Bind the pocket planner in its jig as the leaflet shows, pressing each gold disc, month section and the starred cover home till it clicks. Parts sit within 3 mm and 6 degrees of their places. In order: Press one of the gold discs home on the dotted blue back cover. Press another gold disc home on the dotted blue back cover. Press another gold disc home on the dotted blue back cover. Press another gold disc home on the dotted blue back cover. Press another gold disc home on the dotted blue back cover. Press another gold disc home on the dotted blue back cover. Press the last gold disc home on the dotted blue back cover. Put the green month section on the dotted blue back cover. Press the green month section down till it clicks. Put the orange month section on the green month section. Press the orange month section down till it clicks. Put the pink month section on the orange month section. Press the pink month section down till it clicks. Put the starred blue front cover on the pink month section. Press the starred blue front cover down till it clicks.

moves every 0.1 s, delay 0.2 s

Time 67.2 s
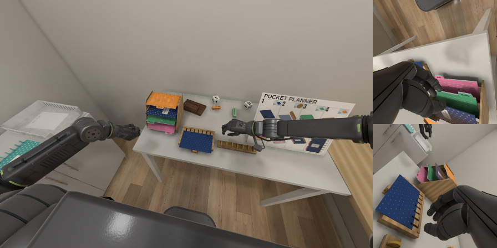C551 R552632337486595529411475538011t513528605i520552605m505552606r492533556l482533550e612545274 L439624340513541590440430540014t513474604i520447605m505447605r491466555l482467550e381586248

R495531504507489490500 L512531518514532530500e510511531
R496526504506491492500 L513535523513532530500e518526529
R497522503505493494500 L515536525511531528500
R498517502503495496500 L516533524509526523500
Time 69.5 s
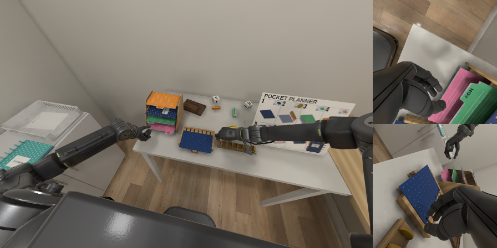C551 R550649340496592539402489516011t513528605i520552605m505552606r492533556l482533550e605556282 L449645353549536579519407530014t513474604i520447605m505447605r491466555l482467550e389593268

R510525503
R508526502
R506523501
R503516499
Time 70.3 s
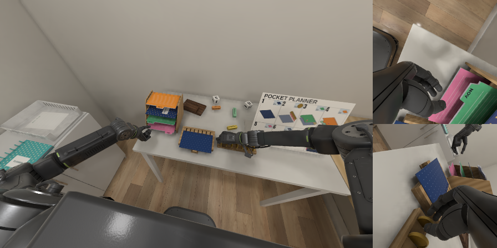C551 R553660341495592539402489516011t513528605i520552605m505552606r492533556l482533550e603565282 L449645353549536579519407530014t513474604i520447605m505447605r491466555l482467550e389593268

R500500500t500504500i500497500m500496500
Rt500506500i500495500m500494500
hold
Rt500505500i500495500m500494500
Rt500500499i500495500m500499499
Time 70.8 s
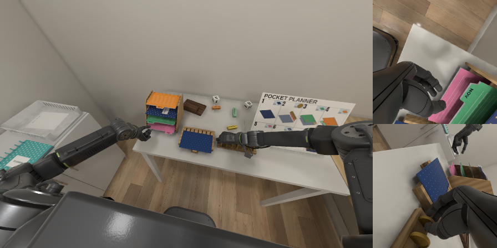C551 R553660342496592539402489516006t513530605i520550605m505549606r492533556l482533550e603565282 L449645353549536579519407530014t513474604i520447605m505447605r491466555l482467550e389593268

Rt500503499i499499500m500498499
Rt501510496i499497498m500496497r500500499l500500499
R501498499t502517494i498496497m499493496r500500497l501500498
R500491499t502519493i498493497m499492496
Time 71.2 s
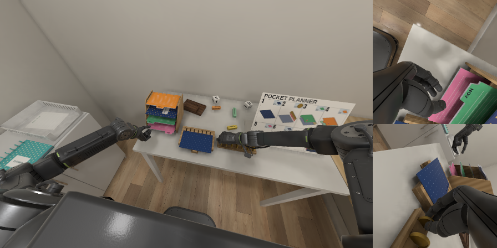C551 R553660342496592539402489516003t513530605i521546606m505546606r492533556l482533550e603565283 L449645353549536579519407530014t513474604i520447605m505447605r491466555l482467550e389593268

R499483500t502517493m499492496l501500498
R489476504r500500498l500500498
R477475509i499491497r500500498
R460481517t501515494r500500498l500500498
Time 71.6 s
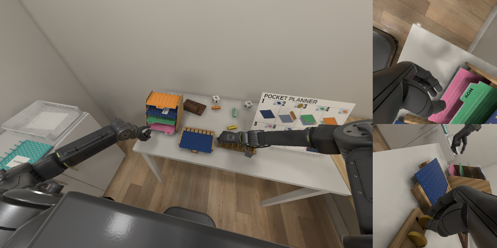C551 R553658342496592539402489516000t513533604i520547605m505546605r492533553l483533548e604563282 L449645353549536579519407530014t513474604i520447605m505447605r491466555l482467550e389593268

R447490524
R438497528t501516494r500500498l501501498
R434501529
R432502529501501500500
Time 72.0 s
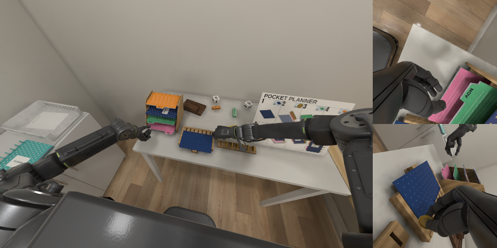C551 R543652347496592539402489516000t513533604i521546605m505546605r492533551l482533546e598559287 L449645354549536579519407530014t513474604i520447605m505447605r491466555l482467550e389593268

R433502528r500501498l500500499
R435501527
R439501526
R449500522
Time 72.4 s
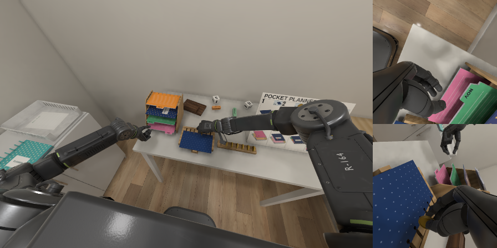C551 R522653356496592538402489516000t512533604i521546605m505546605r492533549l483534544e580562296 L449645353549536579519407530014t513474604i520447605m505447605r491466555l482467550e389593267

R460500517
R475499510
hold
hold
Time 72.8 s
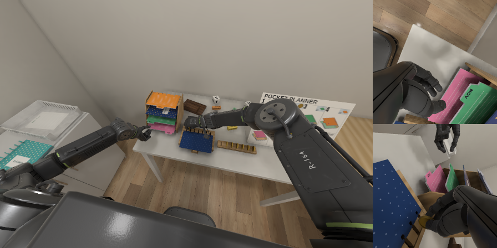C551 R505653364496592538402489517000t512533604i521546605m505546605r492534548l482534544e561565300 L449645353549536579519407530014t513474604i520447605m505447605r491466555l482467550e390593267

hold
hold
hold
R501504499500504500500e502509499
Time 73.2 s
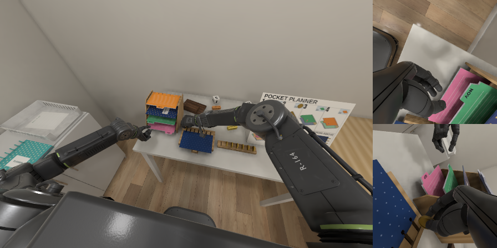C551 R502653365496592539402489517000t512533604i521546605m505546605r492534548l482534544e557566300 L449645353549536579519407530014t513474604i520447605m505447605r491466555l482467550e389593268

R501508499500507500500e504514498
R501511499500507500500
R501511499
R501510499
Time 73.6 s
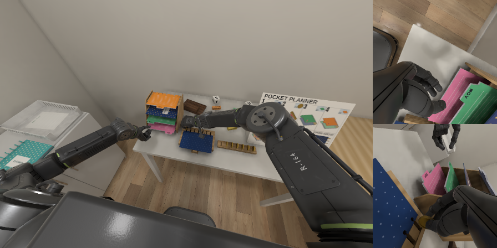C551 R502655365498592539403489521000t512533604i521546605m505546605r492534548l482534544e558567299 L449645353549536579519407530014t513474604i520447605m505447605r491466555l482467550e390593267

R500509498501501500500
R500507498
R501506498
R501504499
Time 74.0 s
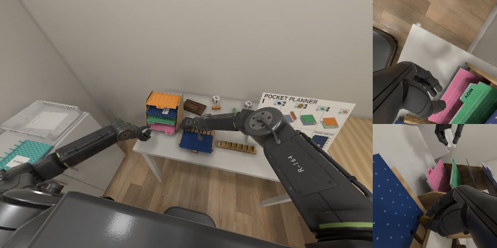C551 R502659365499592539403489523000t512533604i521546605m505546605r492534548l482534544e558571299 L449645353549536579519407530014t513474604i520447605m505447605r491466555l482467550e390593267

R501502499
R501500499
R501497499
Rt503517493i497492496m500492497r499501499l500501499
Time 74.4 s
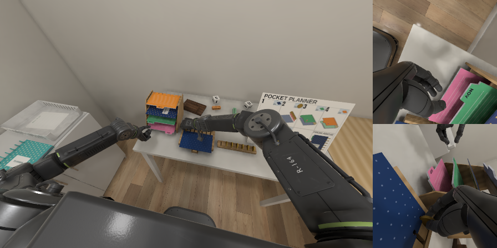C551 R502659366499592540403489524000t512533604i521545605m505546605r492534548l482534544e558573299 L449645354549536579519407530014t513474604i520447605m505447605r491466555l482467550e390593268

R501497499
hold
hold
hold
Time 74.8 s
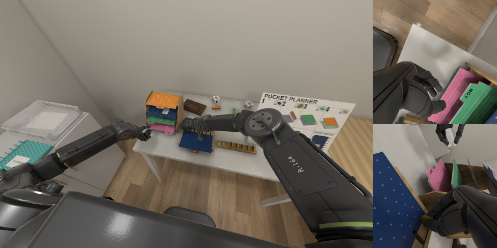C551 R502659365499592540403489524000t513533604i519546605m505546606r491535547l482534543e558572298 L449645353549536579519407530014t513474604i520447605m505447605r491466555l482467550e390593267

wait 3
R501499498
hold
hold
R501500498t502512495i499494497m499494497r500501500
R501501498t500504499i500498499m500498499
Rt500499500i500501500m500501500r500499500
Rt500499500i500501500m500501500r500499500
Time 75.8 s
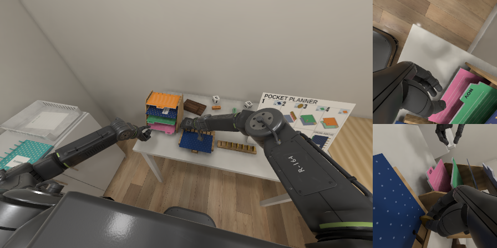C551 R502659365499592540403489524001t513533604i519546605m505546606r491535547l482535543e559572299 L449645353549536579519407530014t513474604i520447605m505447605r491466555l482467550e389593267

Rt500498500i500502500m500502500
R501499499t500498500i500502500m500502500
R501493499t500498500i500502500m500502500
R503486497m500503500r500500501l500500501
R514481493m500501499r500500503l500498502
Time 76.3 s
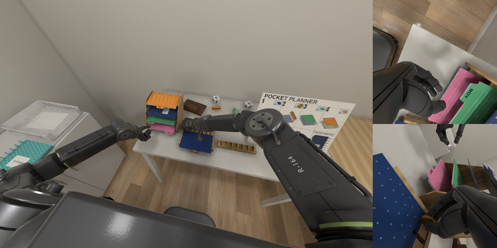C551 R502659365499592540403489524006t512530605i519549605m506549606r492534547l482535543e558572298 L449645353549536579519407530014t513474604i520447605m505447605r491466555l482467550e389593267

R528481487499499500500r500499503l500499504
R543487480499498500500r500499506l500499503
R554493476
R560499472499497501500l500500501
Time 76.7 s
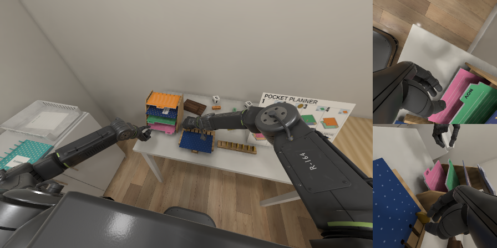C551 R507654363499592540403489523008t512529605i519550605m506550605r492534550l482533546e564568299 L449645353549536579519407530014t513474604i520447605m505447605r491466555l482467550e390593267

R563501472l500500501
R563502471499497501500i501500500r500500501
R563502471r500500501l501500501
R563502471500497500500l501500501
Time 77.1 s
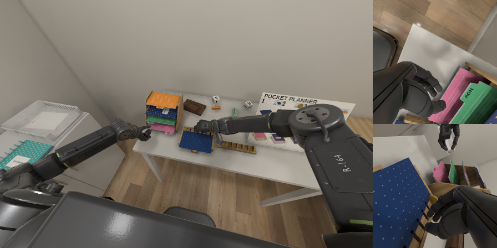C551 R525653355498592539403489521008t512529605i519550605m506550605r492533554l482533547e582565295 L449645353549536579519407530014t513474604i520447605m505447605r491466555l482467550e389593267

R563503472l500500501
R560503473499497500500l500500501
R555503475l500500502e528491479
R546502479499498500500
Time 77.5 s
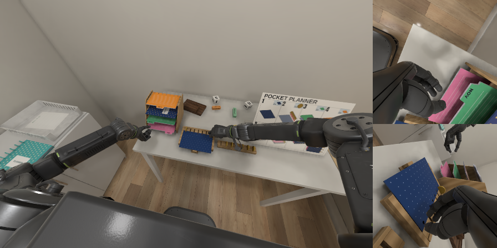C551 R544654347497592539402489519008t512529605i520550605m506550605r492533555l482533548e599563286 L449645353549536579519407530014t513474604i520447605m505447605r491466555l482467550e389593268

R537502483
R524502488
hold
R505500497
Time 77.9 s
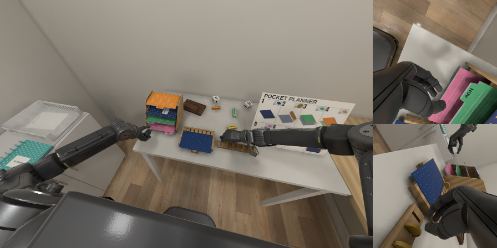C551 R558655341496592539402489517008t512529605i520550605m506550605r492533555l482533550e607561280 L449645353549536579519407530014t513474604i520447605m505447605r491466555l482467550e389593268

hold
hold
hold
hold
hold
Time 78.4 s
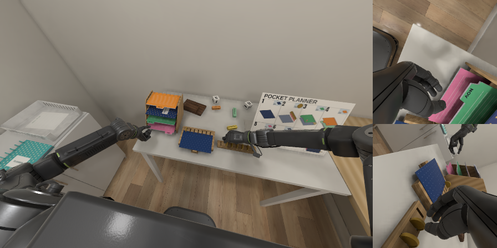C551 R560655340496592538402489517008t512529605i520550605m506550605r492533555l482533550e609561278 L449645353549536579519407530014t513474604i520447605m505447605r491466555l482467550e389593268

R500499500
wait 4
R500505498t500498500i500502500m500502500
R500510498500499500500
R500513498
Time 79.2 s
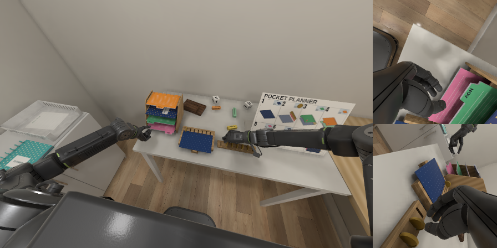C551 R560655340496592538402489517008t512529605i520550605m506550605r492533555l482533550e608561279 L449645353549536579519407530014t513474604i520447605m505447605r491466555l482467550e389593268

R500513498
R500509498
hold
hold
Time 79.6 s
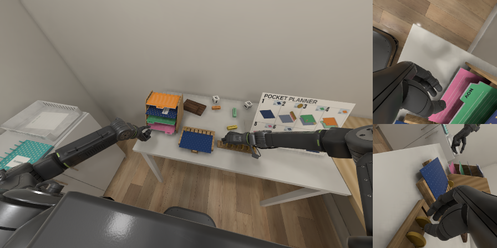C551 R560659340496592538402489516012t512527605i520551605m506552605r492533555l482533550e608563279 L449645353549536579519407530014t513474604i520447605m505447605r491466555l482467550e389593268

hold
hold
Rt501506500i500496500m500495500
hold
Ri500496500m500495500
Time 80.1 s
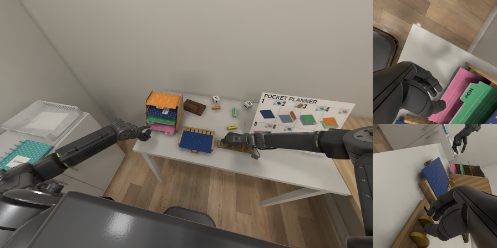C551 R560660340496592538402489516012t512527605i520552605m506552605r492533555l482533550e607565279 L449645353549536579519407530014t513474604i520447605m505447605r491466555l482467550e389593268

Rt500505500i500495500m500495500
Rt500500499m500499500
Rt500504498i499499499m500499499
Rt501511496i498498498m499496497r500501499l500500499
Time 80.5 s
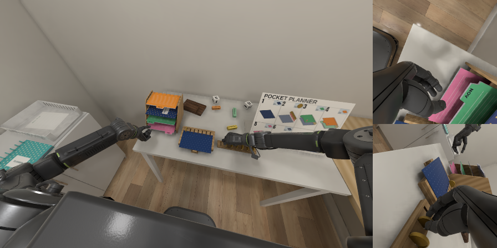C551 R560660340496592538402489516003t513532605i521547606m506547606r492533555l482533550e607565279 L449645353549536579519407530014t513474604i520447605m505447605r491466555l482467550e389593268

R500498500t502517494i498496498m499493497r500500497l501500498
R500491500t502518493i498493497m499492496
R498483500t502516494r500500498l501500498
R489476504i499492497r500500498l500500498
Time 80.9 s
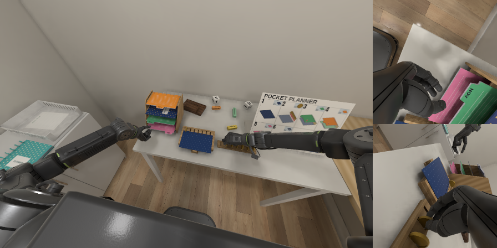C551 R560660340496592538402489516001t513534604i520547605m505547605r492534553l482533549e607565279 L449645353549536579519407530014t513474604i520447605m505447605r491466555l482467550e389593268

R476475510r500500498
R459482518r500500498l500500498
R445491524
R437498528r500500498l501501498
